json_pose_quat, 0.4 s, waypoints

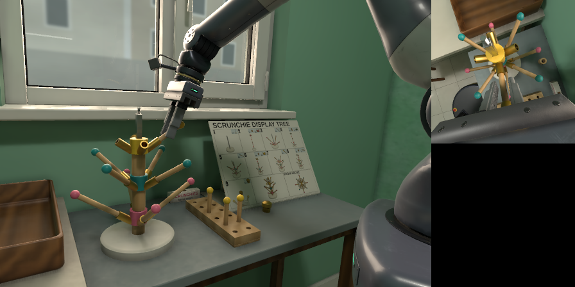R 595 -34 261, 19 29 -94, 85 -53 1, 24. Camera 178 498 357, 47 -87 -17, -87 -48 5
{"arm": {"position": [0.595, -0.034, 0.261], "rotation": [0.083, -0.861, -0.477, -0.156], "gripper": 0.024}}

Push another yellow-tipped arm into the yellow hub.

{"arm": {"position": [0.591, -0.040, 0.269], "rotation": [0.086, -0.861, -0.478, -0.153], "gripper": 0.027}}
